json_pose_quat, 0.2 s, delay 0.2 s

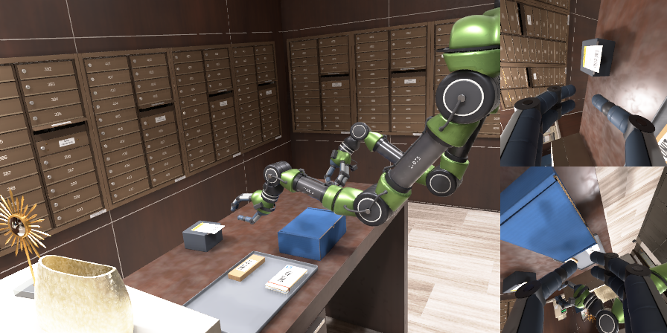R 566 -122 212, 1 70 -71, -91 30 29, 18, tips 0 -18 146, 12 17 147, -12 17 147. L 809 170 181, 91 6 -42, -42 -3 -91, 22, tips 0 20 145, 12 -19 147, -12 -19 146. Base. Camera -42 1259 723, 56 -78 -26, -82 -56 -10
{"right": {"position": [0.566, -0.122, 0.212], "rotation": [0.207, -0.497, 0.780, 0.319], "gripper": 0.018, "thumb": [0.000, -0.018, 0.146], "index": [0.012, 0.017, 0.147], "middle": [-0.012, 0.017, 0.147]}, "left": {"position": [0.809, 0.170, 0.181], "rotation": [0.394, -0.617, 0.572, -0.369], "gripper": 0.022, "thumb": [0.000, 0.020, 0.145], "index": [0.012, -0.019, 0.147], "middle": [-0.012, -0.019, 0.146]}, "base": [0.000, 0.000, 0.000]}

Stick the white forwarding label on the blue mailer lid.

{"right": {"position": [0.573, -0.127, 0.208], "rotation": [0.205, -0.496, 0.780, 0.322], "index": [0.012, 0.018, 0.147]}, "left": {"position": [0.815, 0.165, 0.176], "rotation": [0.394, -0.618, 0.574, -0.366], "thumb": [0.000, 0.021, 0.145], "index": [0.012, -0.019, 0.146]}, "base": [0.076, -0.043, 0.013]}
